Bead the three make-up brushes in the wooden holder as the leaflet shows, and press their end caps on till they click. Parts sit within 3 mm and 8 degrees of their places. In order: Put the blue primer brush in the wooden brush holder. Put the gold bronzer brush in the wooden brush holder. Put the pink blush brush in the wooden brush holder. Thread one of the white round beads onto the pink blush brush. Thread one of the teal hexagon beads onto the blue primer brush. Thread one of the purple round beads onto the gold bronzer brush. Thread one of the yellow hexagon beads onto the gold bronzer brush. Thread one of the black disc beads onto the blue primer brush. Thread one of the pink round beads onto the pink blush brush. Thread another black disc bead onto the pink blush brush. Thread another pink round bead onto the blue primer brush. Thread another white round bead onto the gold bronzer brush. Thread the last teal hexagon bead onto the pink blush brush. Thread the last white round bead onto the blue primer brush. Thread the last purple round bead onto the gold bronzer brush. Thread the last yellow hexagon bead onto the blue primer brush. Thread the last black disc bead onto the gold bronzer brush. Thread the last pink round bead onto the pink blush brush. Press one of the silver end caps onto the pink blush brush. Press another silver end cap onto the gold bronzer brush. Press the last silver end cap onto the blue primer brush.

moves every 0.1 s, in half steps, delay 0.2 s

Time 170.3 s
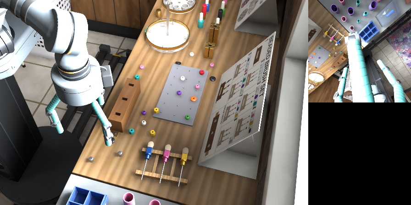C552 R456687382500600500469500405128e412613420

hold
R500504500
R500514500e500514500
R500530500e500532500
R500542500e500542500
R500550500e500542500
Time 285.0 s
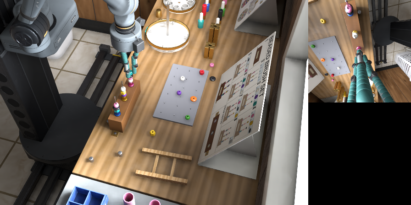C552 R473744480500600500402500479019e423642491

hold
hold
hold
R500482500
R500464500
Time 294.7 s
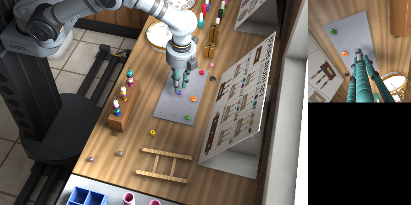C552 R517767479499600500401499489025e465669491

hold
R500500498
R500502498
R500512498
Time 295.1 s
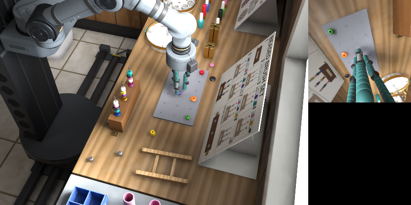C552 R517767479500600500401500489025e465669491

R500524500
R500530500
R500526500
R500514500
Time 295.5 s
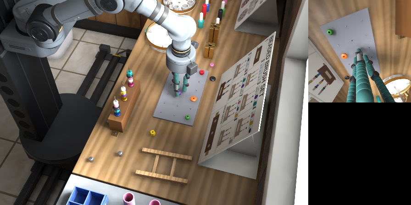C552 R518772479500600500401500489025e466671490

hold
hold
R500500500500500500488
hold
hold
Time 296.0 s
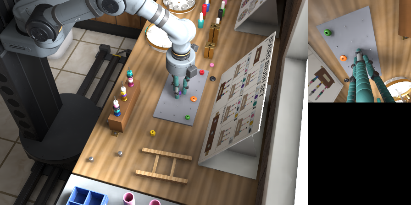C552 R518773479500600500401500489025e466672490

hold
R500498500
R498482500
R495462497
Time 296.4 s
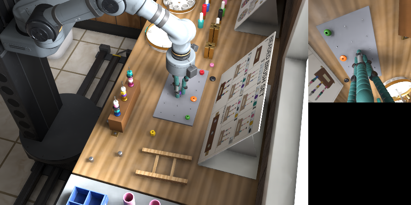C552 R518773479500600500401500489016e466672490

R475442491
R454428486
R437422481
R427424477
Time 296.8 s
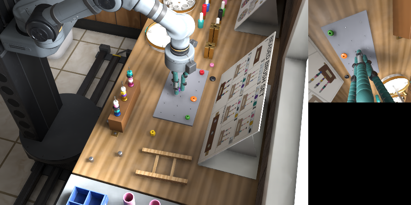C552 R513762477501600500401501489016e459664489

R421430475
R419434475
R418436473
R414438472
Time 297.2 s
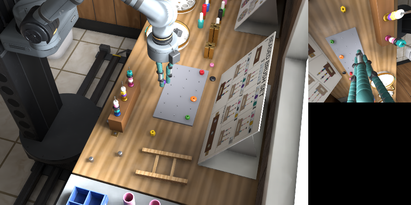C552 R496746472501600500401501489016e442651487

R412442473
R412448473e420474493
R419462475
R431480477
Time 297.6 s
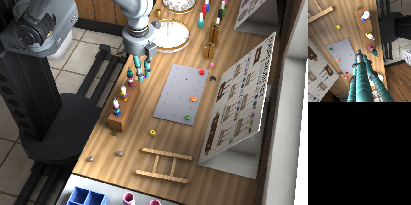C552 R480734467501600500401501489016e424642486

R458504485
R481520494
hold
hold
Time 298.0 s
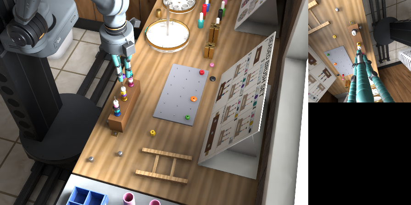C552 R468732463501600500401501489016e416640485

R500500500
hold
R500502500
R500506500
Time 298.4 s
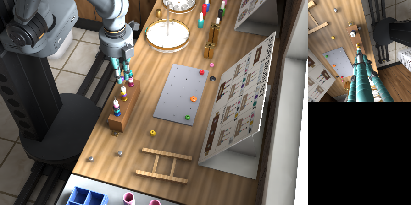C552 R467733463500600500401500489016e416641485

R500514502
R500520502
R500524500
R500530500
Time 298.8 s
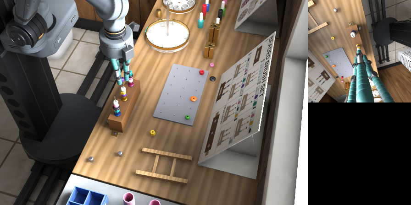C552 R467735463500600500401500489016e417641485

R500536500
R500526500
R500512500500500500510
R498502500500500500509
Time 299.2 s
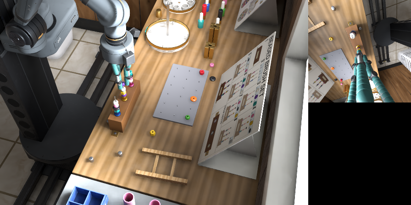C552 R467743463500600500401500489016e419642484

R500500500
hold
hold
hold
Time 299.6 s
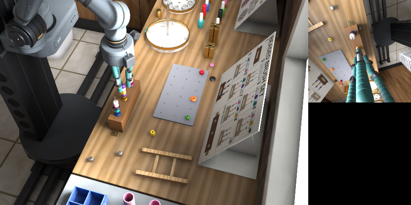C552 R467743463500600500401500489025e419642484

R500482500
R500464500500500500503
R503448495500498500500
R511442486500494500500
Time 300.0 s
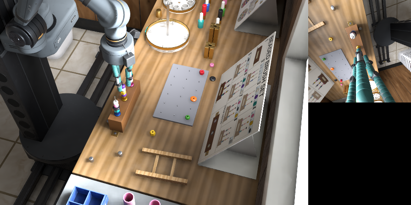C552 R467738463500600500401500489028e418641484

R531464468500490500500
R548496449500486500500
R558528439500484500500
R561548435500484500500
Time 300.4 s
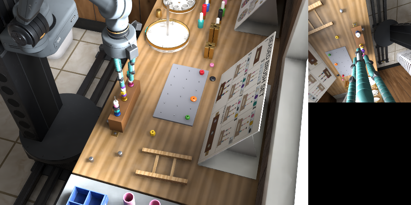C552 R475732455500600500402500481028e422643482

R556564436498482500500
R553574442498482500500
R545584450498484498500
R540590457498484498500
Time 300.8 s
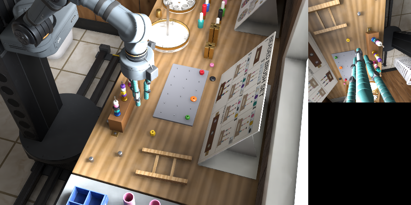C552 R485744443499600501405499470028e438654472

R529590467496486497500e533562470
R521586478496490497500
R509568488498494498500
R503544495
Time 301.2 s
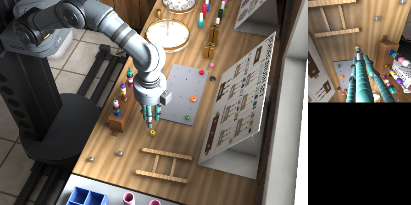C552 R492765436499600501408499460028e446668466

R502522498
R500508500498500498500
hold
hold
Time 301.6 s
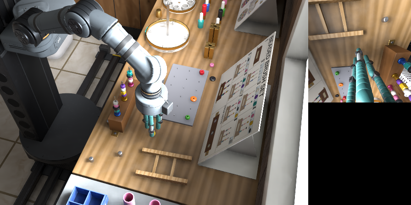C552 R492769435500600500409500459028e447671464

hold
hold
R500512500
R500524500
R500530500
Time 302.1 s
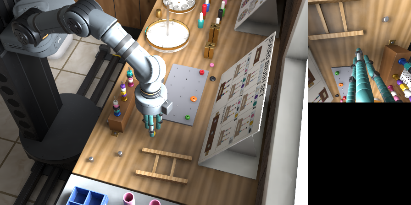C552 R492770435500600500409500459028e447671464

R500526500
R498514502
R500504500
hold
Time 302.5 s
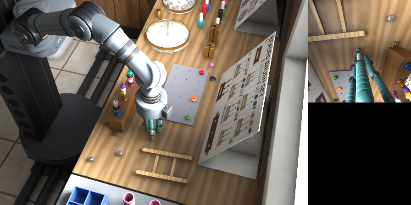C552 R492775436500600500409500459028e448674464

R500500498500500500485
hold
hold
hold
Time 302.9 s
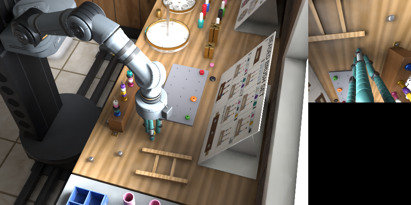C552 R492775435500600500409500459020e449674464

R500496500
R500480502
R496460501
R485434505500504500500
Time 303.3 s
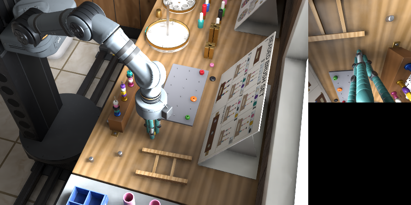C552 R492774436500600500409500459017e448673464

R471414510500508500500
R458404516500510500500
R449404518502510502500
R445408521502512502500
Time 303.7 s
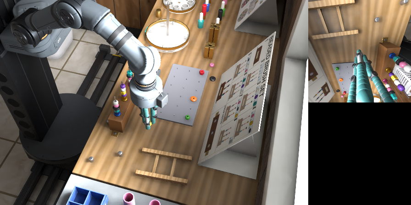C552 R486756437501600499407501464017e440660468

R440412524502512502500
R433416525502512502500
R430426524504512503500
R438450524504510503500
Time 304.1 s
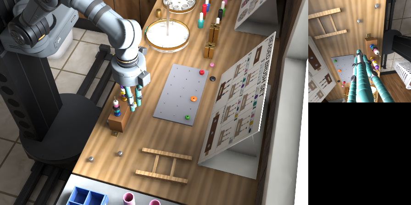C552 R473737442501600499404501472017e425647474

R449476520502508502500
R469504512501506504500
R487524505
R498522502
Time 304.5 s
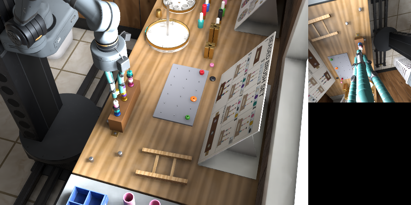C552 R463730446501600500402501478017e415642479

hold
hold
hold
hold
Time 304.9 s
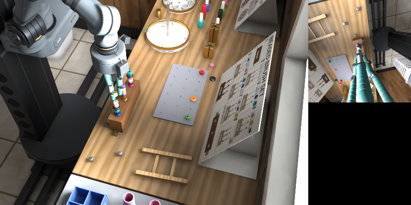C552 R462733446500600500402500478017e416642478

R498506500
R496512499e493506494
R498514500
R500516500500500498500
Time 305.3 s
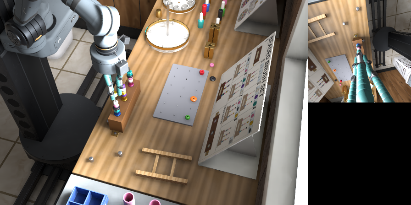C552 R462734446499600500402499478017e416643478

R502522502
R500526500
R498520500
R500510500500500500510
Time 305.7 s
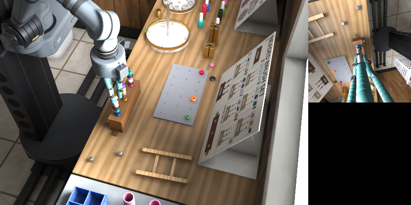C552 R462739446500600500402500478017e416644477

R500504500500500500508
hold
hold
hold
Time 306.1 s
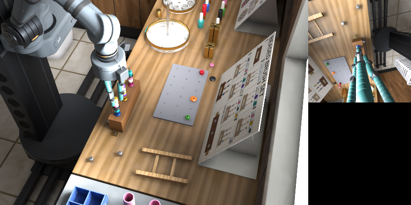C552 R462741446500600500402500478025e416644476

hold
R500480500
R504462503500502500514
R518460512499502496500
R538470524499502494500
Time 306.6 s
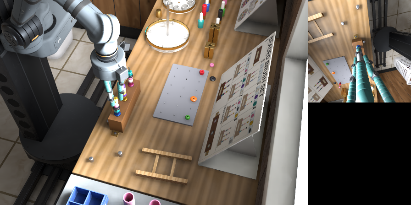C552 R462738446500600500402500478025e415643477

R565484540502504490500
R587498553503508486500
R596510557501508484500
R598516559502508482500
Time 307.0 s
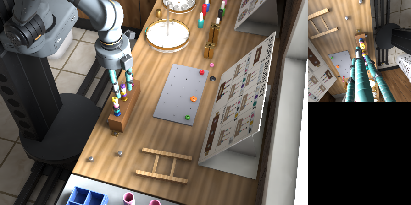C552 R472732453506600501402506481039e419643481

R598520559502508480500
R596522559502508480500
R596524559502508480500
R596528559500508480500
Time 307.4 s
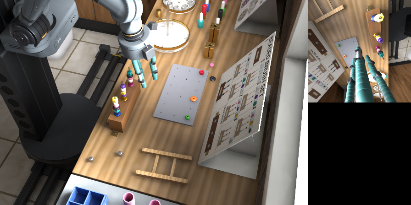C552 R494736466519598501403519487039e429645485

R594530557500508480500
R594530557502508480500e545526522
R594532557502508480500e548532522
R593536554502508480500e550532525
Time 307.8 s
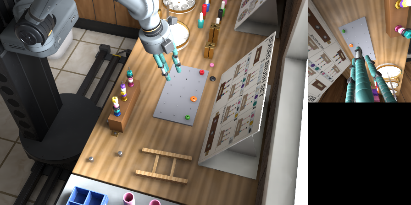C552 R514742478532595500405532494039e440649490

R593540554500508480500e553534530
R591542554500508482500e555540532
R585548553502508482500
R578554545502506482500
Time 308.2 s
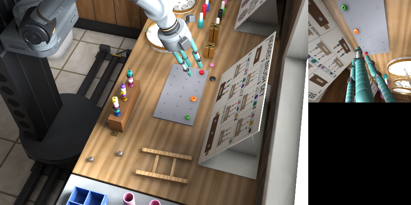C552 R537752492545589499411545500039e452658497

R553558530501504486500
R528560514500502492500
R514552503
R509538498
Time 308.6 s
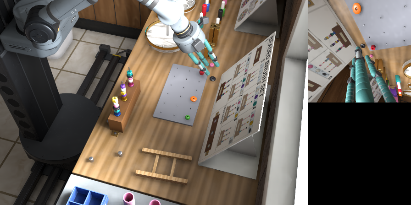C552 R549762499552586498415552504039e462667501

R502520498
R500506498
hold
hold
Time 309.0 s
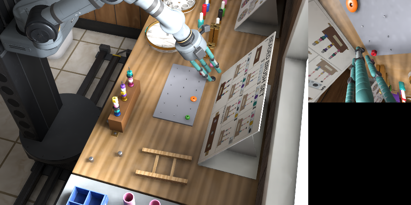C552 R550769499553585498415553504039e464670501

R504510499
R509518498
R513520499
R513514499
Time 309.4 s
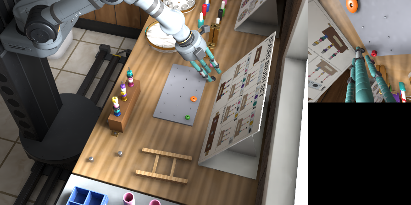C552 R551771499553585498415553504039e466672501

R506508499
hold
hold
R500500500500500500486
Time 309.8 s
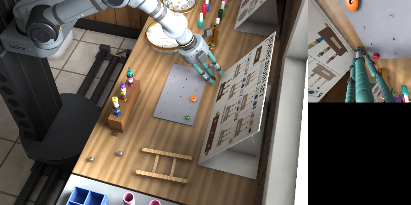C552 R553773499553585498415553504039e467674501

hold
hold
hold
hold
